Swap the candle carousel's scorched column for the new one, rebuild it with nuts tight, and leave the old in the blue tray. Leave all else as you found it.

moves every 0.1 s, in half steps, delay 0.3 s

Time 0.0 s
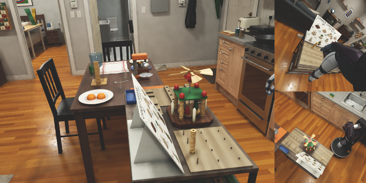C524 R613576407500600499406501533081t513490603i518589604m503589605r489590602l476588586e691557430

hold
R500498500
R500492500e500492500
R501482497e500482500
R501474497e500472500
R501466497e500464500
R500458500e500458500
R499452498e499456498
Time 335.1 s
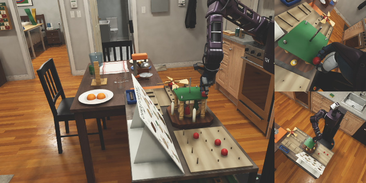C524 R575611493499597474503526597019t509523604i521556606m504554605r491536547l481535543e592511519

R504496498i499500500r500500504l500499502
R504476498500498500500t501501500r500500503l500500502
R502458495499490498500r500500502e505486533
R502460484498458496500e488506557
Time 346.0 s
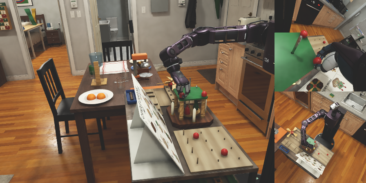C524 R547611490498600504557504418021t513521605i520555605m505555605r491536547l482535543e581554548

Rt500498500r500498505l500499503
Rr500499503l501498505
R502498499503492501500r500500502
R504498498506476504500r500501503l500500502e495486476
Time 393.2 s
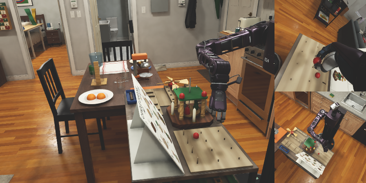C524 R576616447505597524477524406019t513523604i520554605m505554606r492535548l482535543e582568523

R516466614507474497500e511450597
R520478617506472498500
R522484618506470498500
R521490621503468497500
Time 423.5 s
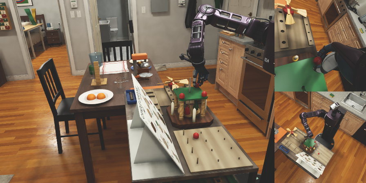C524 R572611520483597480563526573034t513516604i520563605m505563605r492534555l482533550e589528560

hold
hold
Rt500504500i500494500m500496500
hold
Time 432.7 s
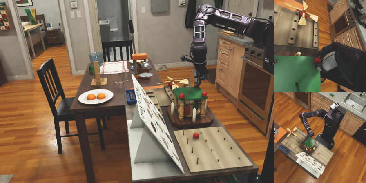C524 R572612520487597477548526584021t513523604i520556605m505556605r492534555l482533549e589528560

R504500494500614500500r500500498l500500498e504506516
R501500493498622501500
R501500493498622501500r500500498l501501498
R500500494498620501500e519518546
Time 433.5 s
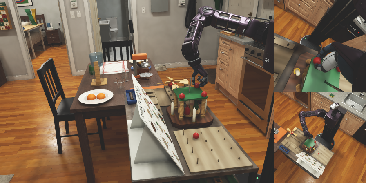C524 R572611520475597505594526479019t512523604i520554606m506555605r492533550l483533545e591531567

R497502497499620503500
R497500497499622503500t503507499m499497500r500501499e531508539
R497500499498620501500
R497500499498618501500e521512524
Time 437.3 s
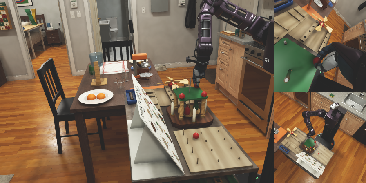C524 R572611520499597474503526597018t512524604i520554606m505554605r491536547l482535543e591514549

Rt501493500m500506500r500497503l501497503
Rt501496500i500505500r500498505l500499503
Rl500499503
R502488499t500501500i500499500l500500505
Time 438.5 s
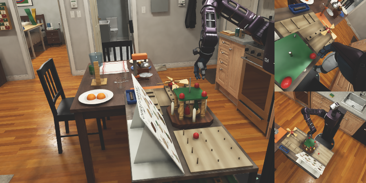C524 R577600516512594470468533589034t512516605i520562606m505563605r492534555l482533550e597510557

R490506381500400500500
R477518384499398503500e462528429
R463532392497394503500e462542438
R451542401496394506500e462556444
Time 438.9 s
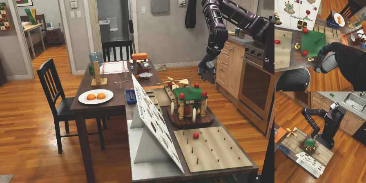C524 R581595501530593479423537552034t512517605i520562606m505563605r492534555l482533550e595510555

R445546408496394506500
R443548409497394508500e461590458
R443550409495394509500
R446558414493400509500
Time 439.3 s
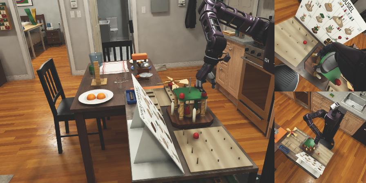C524 R573602478534594506409535478034t512517605i520562606m505563605r492534555l482533550e588518541

R452568425491408510500
R465582445487432512500
R481598469483462511500
R494594490482486509500e500570504
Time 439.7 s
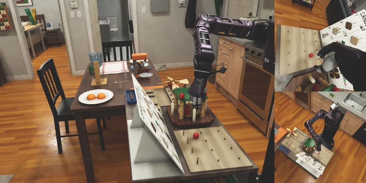C524 R563611463520595522439530426034t512517605i520562606m505563605r492534555l482533550e581536531

R500574500485496506500e501550508
R501546502491500504500e502526504
Re501514502
hold
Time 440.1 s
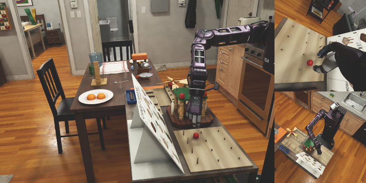C524 R557630455506598516465517408034t512517605i520562606m505563605r492534555l482533550e580554527

hold
R502500499
hold
hold
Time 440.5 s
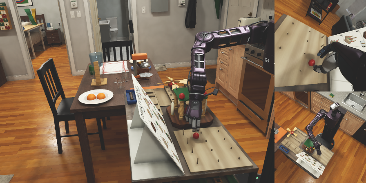C524 R557635455505599513465514407034t512517605i520562606m505563605r492534555l482533550e580558528

R502514499
R501530502
R501540502
R501542502
R503538501
R502530499
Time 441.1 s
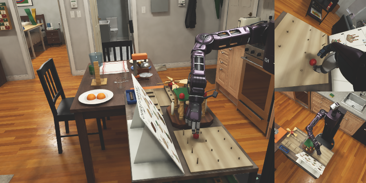C524 R557639456505599513465515407034t512517605i520562606m505563605r492534555l482533550e580560528

R504516498
hold
R502500499
hold
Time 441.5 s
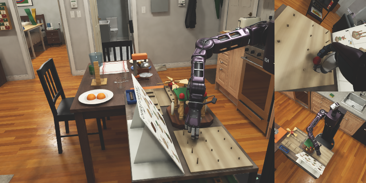C524 R557646456506599513465515407034t512517605i520562606m505563605r492534555l482533550e581566527

hold
Rt500505500i500493500m500495500
hold
Rt500505500i500493500m500495500
Rt500504500i500493500m500495500
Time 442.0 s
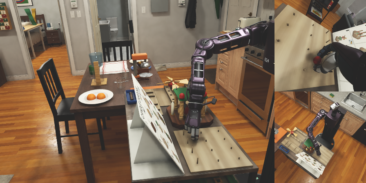C524 R557646456505599513465514407034t512517605i520562606m505563605r492534555l482533550e581566527

Rt500499500i500498499m500495500
Rt500499500m500495500
Rm500495500
Rm500494500
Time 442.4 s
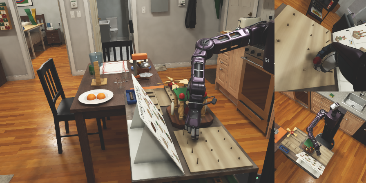C524 R557646456505599513465514407023t512521605i520555606m505557605r492534555l482533550e581566527

Rt501506499i500498500m500499499
Rt501511498i499495499m500497498r500501498l500500498
Rt501509498i499496499m500499498r500500497
R504496498t500506499m500499499l501500498
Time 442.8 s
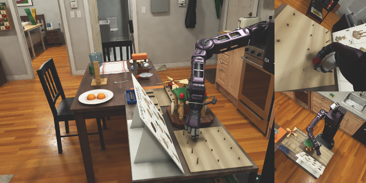C524 R557646456505599513465514407022t512519605i520554605m505553606r492534555l482533550e581566527

R504476498500498500500t501506499i499495499m500498500r500500498l501500498
R501450497502496499500t501507499i499494499r500500498e494464507
R501418497506492500500t501508498m500497499r500500498l500500498e492438501
R501396497512488497500t501509498i499493498r500500498l500500498
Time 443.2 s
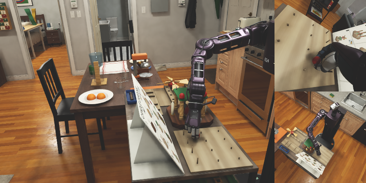C524 R557646456505599513465514407018t512522604i520554605m505551604r492534553l482533548e581566527

R503382497516486496500t501510498m500496498r500500498
R501380502517484495500t501511498i499492498r500501498l500501498
R494386517516480496500t501512497
R483394537516476496500t501513497r500501498
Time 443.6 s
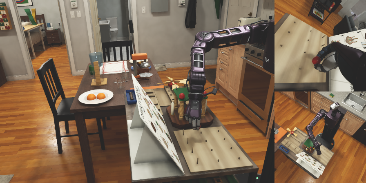C524 R557631456505598517470518406017t512522604i520554606m505550605r492534550l482533546e580556527

R469422567512474497500l500501499
R456450589508470499500r500501499l500501499e503480550
R450474605506470498500
R450484606504470498500
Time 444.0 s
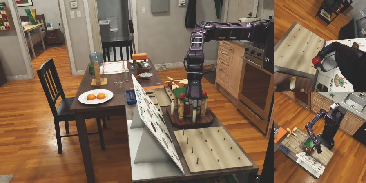C524 R556611458505596527481528406017t512522605i520554606m506550604r492534549l482534544e580544529

R454490609502470499500
R459492612499468498500e508510557
R471494615492464497500e512502562
R483498617483460494500t502512497i499491497r499501499e519496568
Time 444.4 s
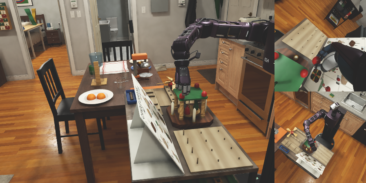C524 R546601477500595532501532405017t512523605i520554606m506550605r492535547l482535543e580543540

R504510615475454491500e522502571
R521520599471452488500e520512559
R534528568473458487500e516520545
R537528532480468489500e514520529
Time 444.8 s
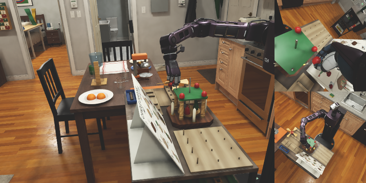C524 R538600503493597525527526407017t512523605i520554606m506550605r492536547l482535543e583544554

R527518508489482494500
hold
R504500498
hold
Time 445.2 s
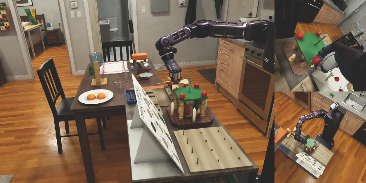C524 R543605518497600505554506416017t512523605i520553606m506550605r491536547l482535543e586547564

hold
hold
hold
R500502496
R499508492
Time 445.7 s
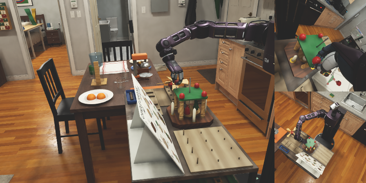C524 R545606518498600503556504417017t512523605i520553606m506550605r491536547l482535543e587547564

R499510492
R500510494
R500508496
R501508497
Rt503512497
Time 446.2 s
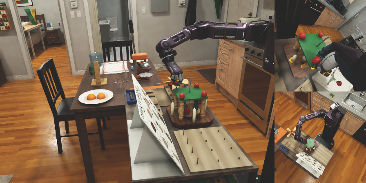C524 R544608517498600503556504417017t512523605i520553606m506550605r491536547l482535543e586548563

hold
hold
R502506499
R504510498
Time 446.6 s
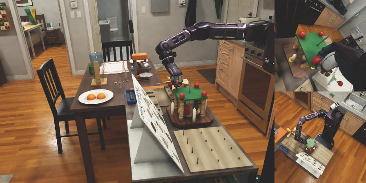C524 R544609517498600503556504417017t512523605i520553606m506550605r491536547l482535543e586549563

hold
hold
hold
hold
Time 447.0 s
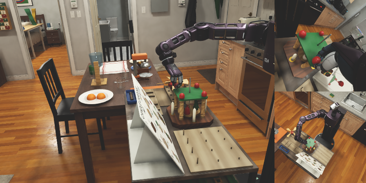C524 R544611517498600503556504417017t513523605i520553606m506550604r491536547l482535543e586550563

hold
Rt501506499i499495499m500499500
R501500497t499500500i500499500m500499500
Rt500498500i500502500m500502500
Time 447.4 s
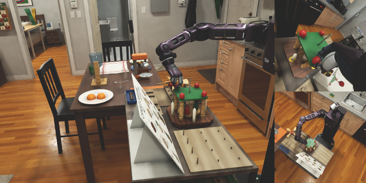C524 R544611517498600503556504417017t513523605i520553606m506550604r491536547l482535543e586550563

Rt500496500i500504500m500504500
R502498499t500492500i500509500m500512500r500500501l500500501
Rt500494499i499508499r501497503l501498504
Rt500498499i499505499r500499504l500499503
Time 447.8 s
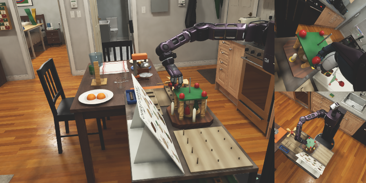C524 R544611517498600503556504417019t513521605i521555606m506550605r491536547l482535543e586550563

Rt500501500r500498504l501498505
Rr500500505
Ri500499500
R504498498503492501500
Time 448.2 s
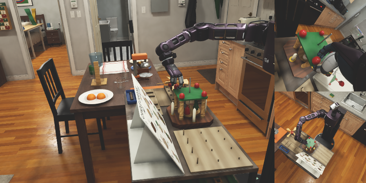C524 R544611517498600503556504417034t513515604i520562605m506561605r492534549l482534545e586550563

R507498501506476504500r500500502l500500501e493484483
R510498503511450511500e489464468
R509498501516422517500e488444449
R508498499517402521500e489440440
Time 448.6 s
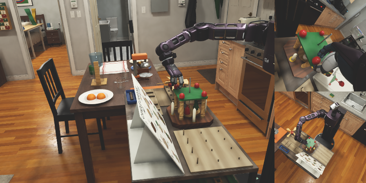C524 R544611517497600504558505418034t513516605i520562605m506562605r492534554l482533549e586550562

R506498500513396521500e493450451
R505500502507396517500e497458460
R503500503501396508500e499462461
R502498504501404502500e499470466
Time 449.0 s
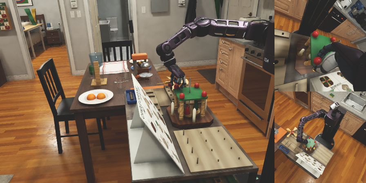C524 R545611518483598508588518456034t513516605i520562605m506562605r492534555l482533550e583541553

R502498499502418499500
R502500499502446499500e503490490
R502500499500474500500
hold
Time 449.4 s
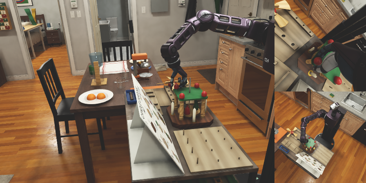C524 R545611518475596493594526524034t513516605i520562605m506562605r492534555l482533550e583533546

hold
hold
Rt500506499i500496500m500496500
hold
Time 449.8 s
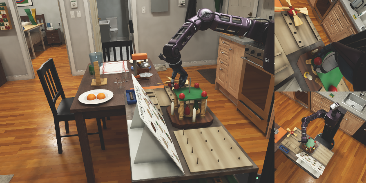C524 R545611518477597487585526546034t513516605i520562605m506562605r492534555l482533550e583532545

Rt500505500i500496500m500496500
Rt500503500i500496500m500495500
Rt500498500i500496500
Rt500498500i500496500m500495500
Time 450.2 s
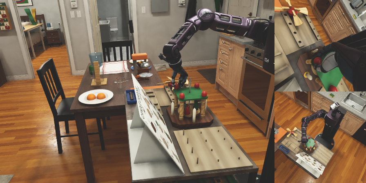C524 R545611518477597487585526546026t513521604i520559605m506559605r492534555l482533550e583532545

Ri500496500m500501500
Ri500500501m500499500
R501500497500504500500t500505499i500499499m499498499r500500499
R500500496500522500500t501510498i499497499m499495498r500500497l500500498
R502500495500548500500t501511498i499496498m499494498l501500498
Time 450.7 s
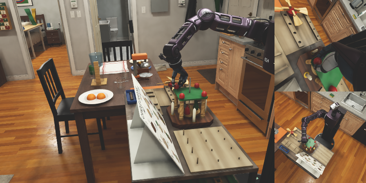C524 R545611518477597487585526546024t513519604i520554605m506556605r492534555l482533550e583532545

R504500494500582500500t501509498i499496499
R501500493501610502500i500495499m500494498r500500498l501501498
R501500493501622502500t501508498r500500498
R499500492498626501500t501509498r500500498l500500498e510522556
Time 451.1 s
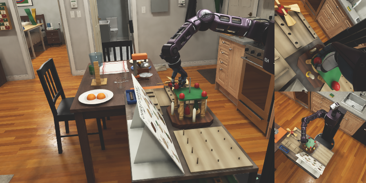C524 R545611518475597493593526526020t513523604i520554605m505556605r492534553l482533548e583533545

R498500494498628501500r500500498l500500498e515526569
R496500495498628501500r500500498e521526573
R496500495499628503500e523516566
R497500497499626503500i498495498r500501498l500501498e527504560
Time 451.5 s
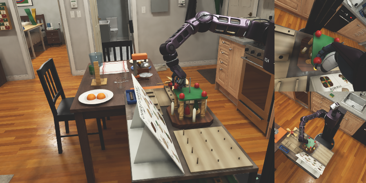C524 R545611518479597515581526447019t513523604i521554605m505555605r492534551l482533546e584536552

R496500500499626503500
R496502500498626501500e522476532
R496500500498622501500
R496500502498616501500r499501499l500501499
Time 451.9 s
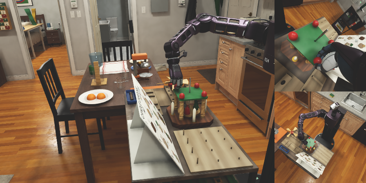C524 R545611518497596526510526404019t513523604i520554605m505555605r492534549l482534544e588539565

R497500503500612500500
R500500504500606500500e502446467
R502502504500606500500e498482486
R502502504500614500500e495526509
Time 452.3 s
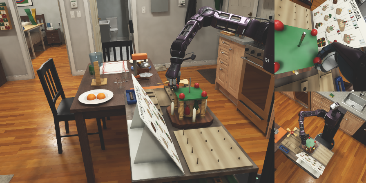C524 R544611518518597519435526429019t513523604i520554605m505555605r492535547l482535543e591531568

R502502504498624501500e490556517
R502500506499630503500e484558504
R504500505501630502500
R503500503502628499500e477504455
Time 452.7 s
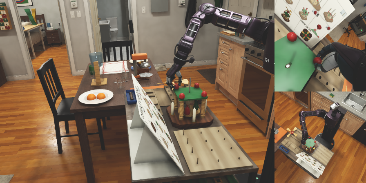C524 R544611518527596502404527493019t513523604i520554605m505555605r491535547l482535543e591527565

R505502502500628500500e479480437
R507502501500628500500e481470428
R508500499500628500500t500510497i500497499r500501500e485476431
R508502499501628497500e486486434
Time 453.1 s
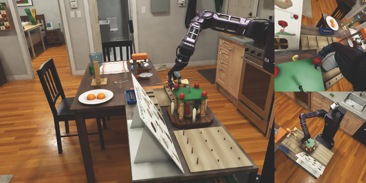C524 R544611518518596480435526571019t512522604i519554604m505554605r491535547l482535543e588534562

R507502497500620500500e489490442
R505500496500600500500e492498460
R505500496500572500500
R503500497500538500500t503510498i499497500
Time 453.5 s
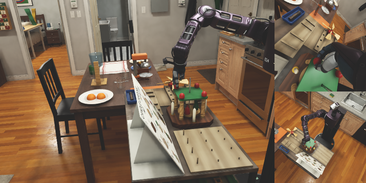C524 R545611518496596474515526595019t511522604i520553604m505554604r491536547l482535543e585529549

R501500497500512500500
hold
hold
R501502497500484500500t503508498m500496499
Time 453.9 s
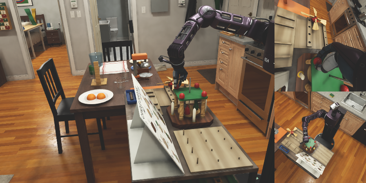C524 R545611518486597478553526581019t510523604i520553604m505555605r491536547l482535543e584529544

R499502498500464500500t501503500i500499500m500498500
R499500498500430500500t499499500i500501500m500501500
R497500499500400500500t499497500i500503500m500503500e509482516
R497500499500384500500t498495500i500505500m500505500
